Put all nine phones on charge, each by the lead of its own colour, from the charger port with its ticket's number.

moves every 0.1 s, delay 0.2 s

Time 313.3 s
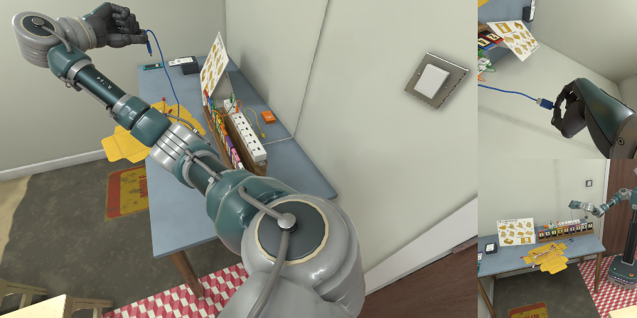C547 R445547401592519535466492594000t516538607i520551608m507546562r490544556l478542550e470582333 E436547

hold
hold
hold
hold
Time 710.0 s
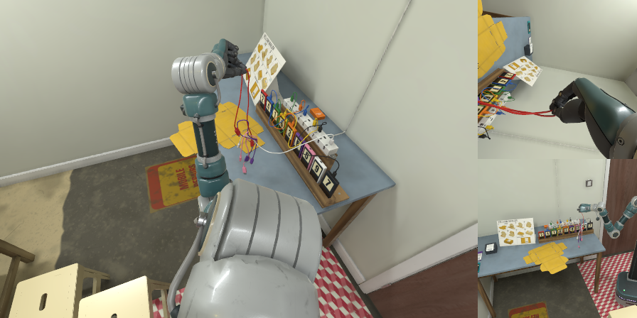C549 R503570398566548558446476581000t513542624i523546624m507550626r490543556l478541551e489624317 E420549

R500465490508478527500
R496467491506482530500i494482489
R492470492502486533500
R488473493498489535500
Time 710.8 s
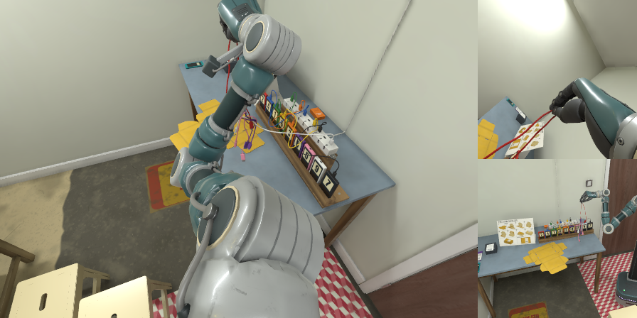C549 R494546393482564575465425556000t513543624i522545623m507550626r490543556l478541551e472600333 E420549

R488485496490496525500
R490488496491497521500
R492490497493497517500
R493492497495498514500
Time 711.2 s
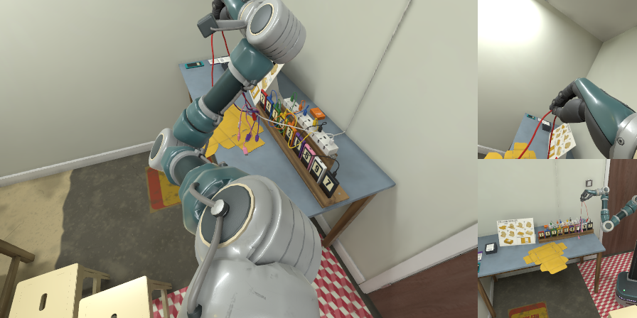C549 R488540392454562564490425566000t513543624i522545623m507550626r490543556l478541551e464590335 E420549

R497495497497499508500
hold
hold
hold
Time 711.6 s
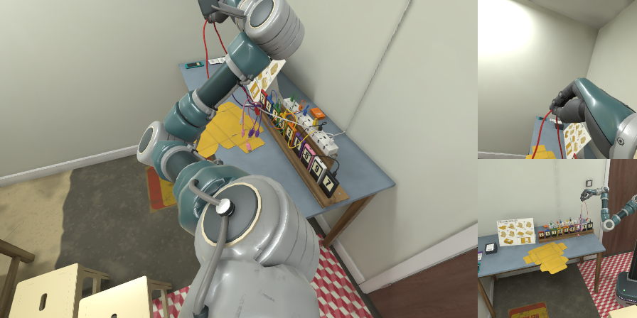C549 R485538391445559559498428570000t513543624i522545623m507550626r490543556l478541551e461587335 E420549

hold
hold
hold
R501499497
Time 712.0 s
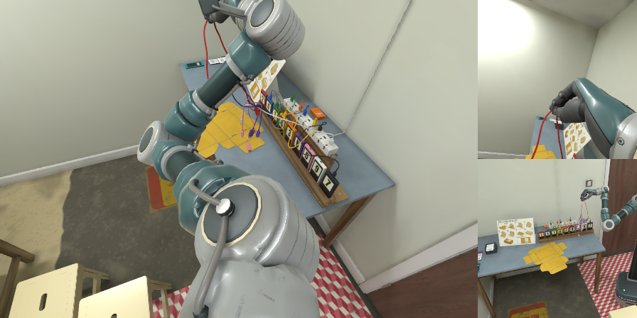C549 R485538391445559559498428570000t513543624i522545623m507550626r490543556l478541551e461587335 E420549

hold
R501499498
hold
R500498498t509546469i495483490
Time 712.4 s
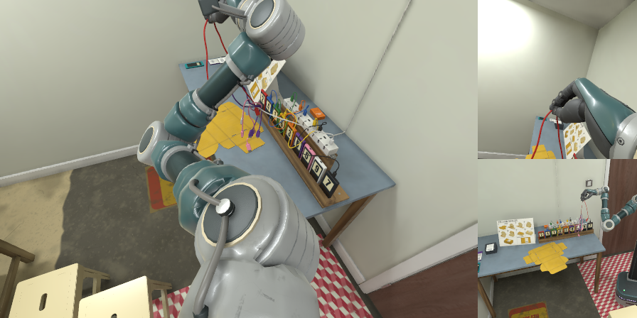C549 R485538391445559559498428570000t513543624i522545623m507550626r490543556l478541551e461587335 E420549

R498495497t509544472i495484491m496475484
R495492497500501501500t509542473i495485491m496476484
R493491496t508541475m496477485
R492491496501502501500t508541476i496486492
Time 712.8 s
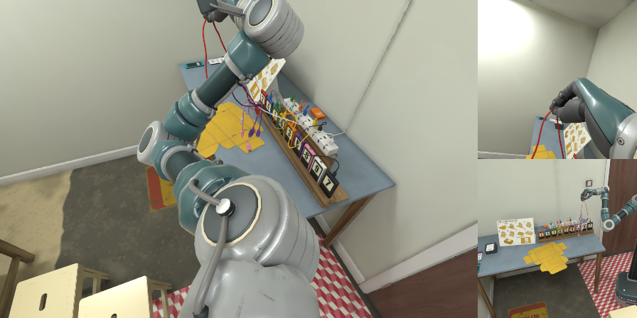C549 R484537391445559559499428570000t513543624i522545623m507550627r490543556l478541551e460587334 E420549

R492490496t508540476m496478485
R492490497500501501500t508540477i496487493m496478486
R493490497500501501500t508539477
R493491496501501501500
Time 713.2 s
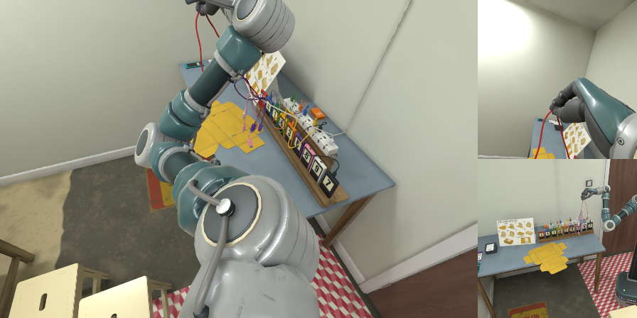C549 R481534390446558561500428569000t513543624i522545623m507550626r490543556l478541551e459587334 E420549

R493491496501502501500t508539478
R492490496
R492490496500501501500
R493491497501501501500
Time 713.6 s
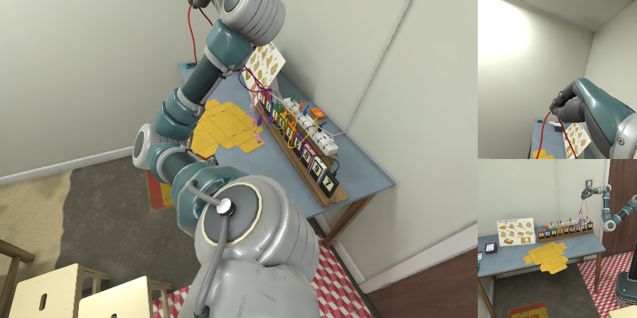C549 R477530389447557562503428569000t513543624i522545624m507550627r490543556l478541551e458586333 E420549

R496493497
hold
R501498498500500500500
R501499498
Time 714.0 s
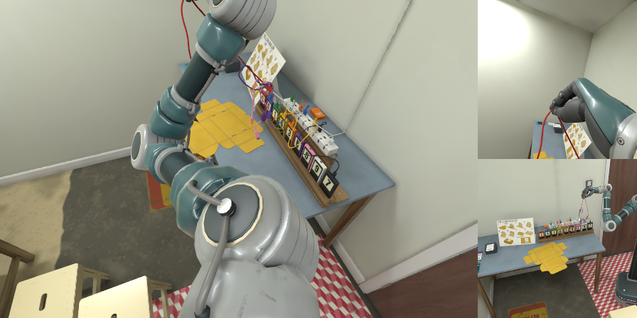C549 R475528389447556563504427568000t513543624i522545624m507550627r490543556l478541551e457586332 E420549

hold
hold
hold
hold
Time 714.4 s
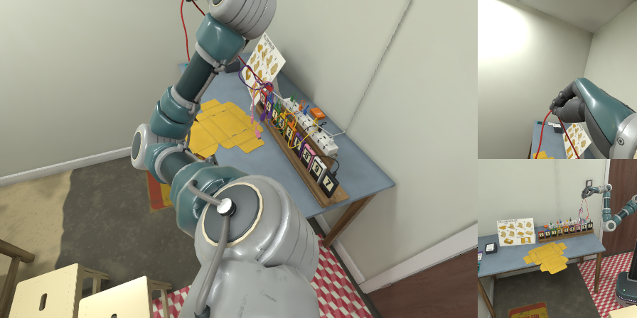C549 R475528389447557563504427569000t513543624i522545624m507550627r490543556l478541551e457586332 E420549

hold
hold
hold
R498496497
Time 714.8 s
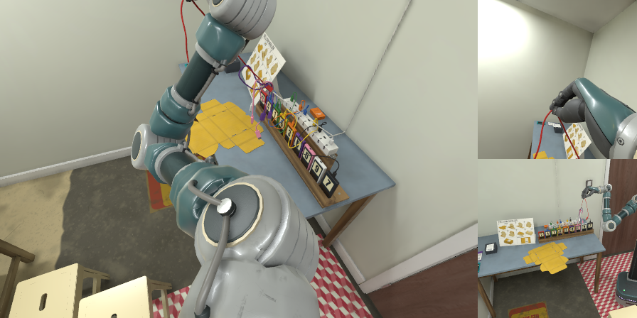C549 R475528389447557563504427569000t513543624i522545624m507550627r490543556l478541551e457586332 E420549

R495493497500501501500
R494492497
R494492497
R494492496501501500500
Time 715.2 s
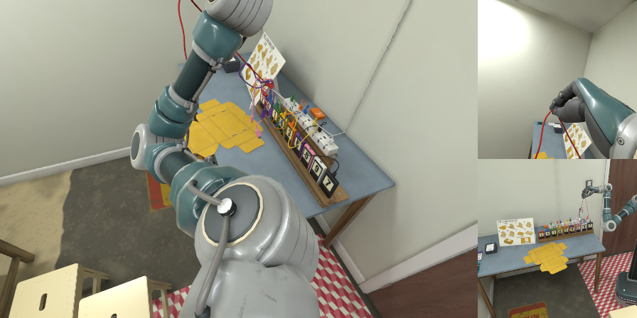C549 R473526388447556564505428569000t513543624i522545624m507550627r490543556l478541551e457585332 E420549

R495492496501502501500
R495492496
R495493497500501501500
R498496498
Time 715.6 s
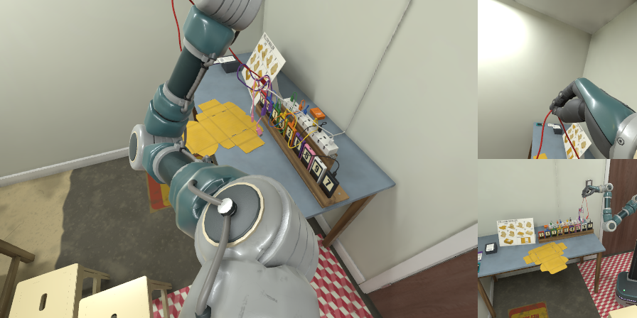C549 R471523388448555565507427568000t513543624i522545624m507550627r490543556l478541551e456585332 E420549

hold
hold
hold
hold
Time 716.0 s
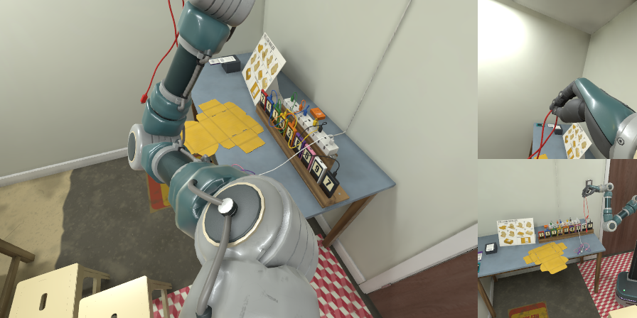C549 R470522388448555565508427568000t513543624i522545624m507550627r490543556l478541551e456584332 E420549

hold
hold
hold
hold
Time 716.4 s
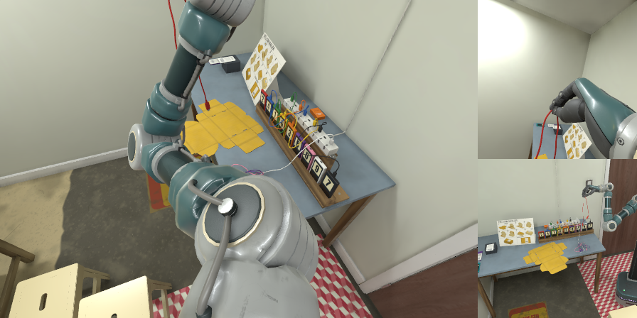C549 R470522388448555565508427568000t513543624i522545624m507550627r490543556l478541551e456584332 E420549

hold
hold
hold
R503507502499500496500t507538478
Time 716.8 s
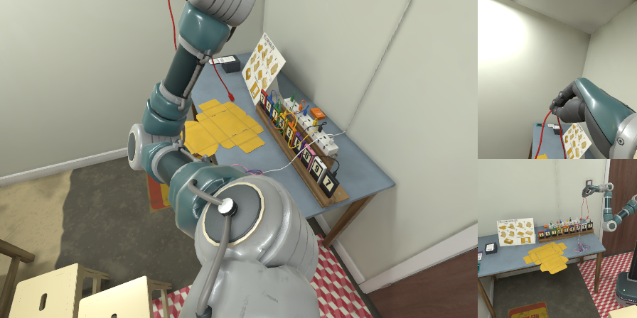C549 R470522388448555565508427568000t513543624i522545624m507550627r490543556l478541551e456584332 E420549

R506515506498499491500t507537479i496487493m497479487
R510524511496499486500t507536480
R513532515494500483500i496488493
R514540518493500479500i496489494
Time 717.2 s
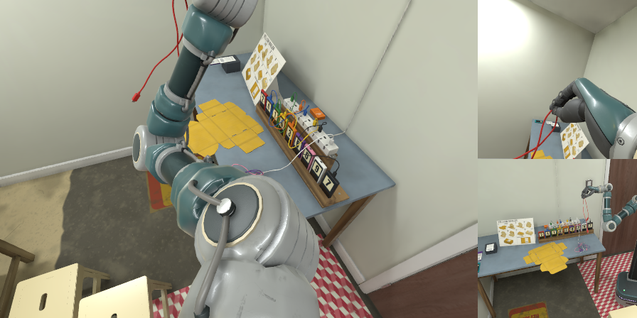C549 R472528391454563563499429570000t513543624i523545623m506550627r490543556l478541551e460587334 E420549

R515546520491501476500
R515549521490502476500m497480487
R515552521489503477500
R515553521489504478500t506535481
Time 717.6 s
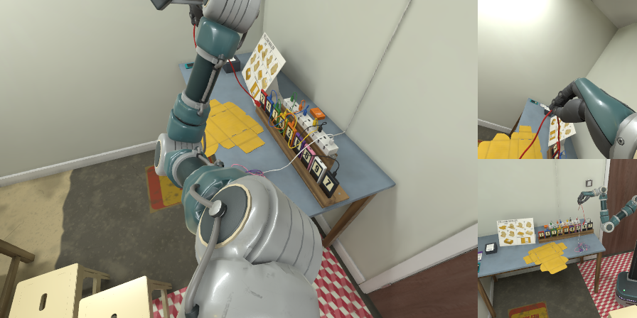C549 R478545398475579556481439577000t513543624i523545623m506550627r490543556l478541551e466594335 E420549

R515554521488506479500
R514555521488507481500
R513555521488507482500
R512553519489507484500
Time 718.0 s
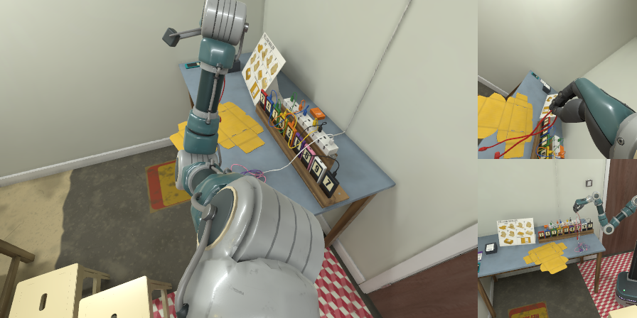C549 R485571408508591540470464588000t513543624i523545623m507550627r490543556l478541551e477607331 E420549

R511548517490507486500
R509541514491506488500
R508534512493505490500
R506527509495504493500
